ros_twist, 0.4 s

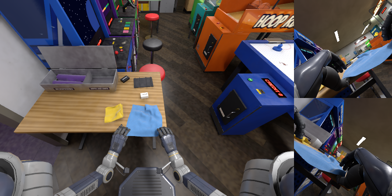R 370 -79 17, 79 29 -54, 51 18 84, 24, tips 15 24 125, 21 66 126, 4 61 126, -12 64 122, -28 67 109. L 372 121 17, 80 -29 -53, -50 17 -85, 22, tips 15 -24 124, 21 -63 125, 4 -61 126, -13 -64 122, -28 -90 109. Base. Head 0 52. Camera 106 0 709, 61 0 -79, 0 -100 0

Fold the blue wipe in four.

right_twist: {linear: {x: -0.005, y: 0.000, z: -0.011}, angular: {x: 0.00, y: 0.02, z: 0.00}}
right_gripper: {position: 0.007}
right_thumb: {thumb_x: 0.000, thumb_y: 0.015, thumb_z: 0.000}
right_index: {index_x: 0.000, index_y: -0.022, index_z: 0.000}
right_middle: {middle_x: 0.000, middle_y: -0.019, middle_z: 0.000}
right_ring: {ring_x: 0.000, ring_y: -0.018, ring_z: 0.000}
right_little: {little_x: 0.002, little_y: -0.021, little_z: 0.000}
left_twist: {linear: {x: -0.004, y: 0.001, z: -0.008}, angular: {x: 0.02, y: 0.02, z: 0.00}}
left_gripper: {position: 0.008}
left_thumb: {thumb_x: 0.000, thumb_y: -0.012, thumb_z: 0.000}
left_index: {index_x: 0.000, index_y: 0.015, index_z: 0.000}
left_middle: {middle_x: 0.000, middle_y: 0.016, middle_z: 0.000}
left_ring: {ring_x: 0.000, ring_y: 0.015, ring_z: 0.000}
left_little: {little_x: 0.000, little_y: 0.000, little_z: 0.000}
cmd_vel: {linear: {x: 0.000, y: 0.000}, angular: {z: 0.000}}
head: {pan: 0.00, tilt: 0.00}
